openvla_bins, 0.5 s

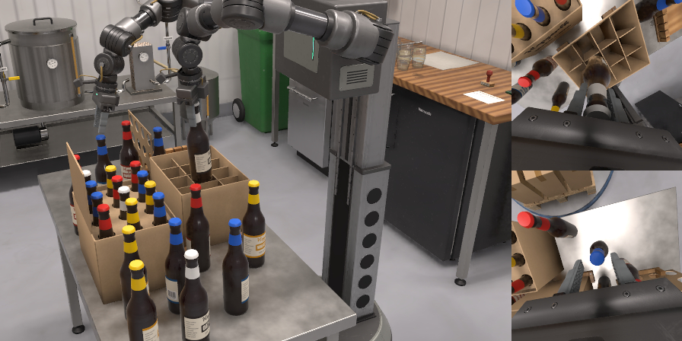R -505 -142 1854, -23 92 32, -46 -39 80, 50. L -176 -150 1670, 5 83 56, 30 -55 78, 34. Base. Camera 988, 0 -90 -44

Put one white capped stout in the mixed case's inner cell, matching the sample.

128 128 128 128 128 128 117 133 156 158 109 125 132 0 128 128 128
